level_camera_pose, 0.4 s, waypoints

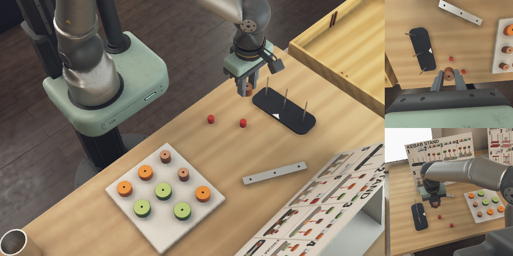R 77 816 692, 0 100 0, -76 0 -65, 25. Camera 1781, -5 81 58, 100 7 0
R519704423500600500424500435025

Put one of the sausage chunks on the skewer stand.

R535703442500600500424500435022
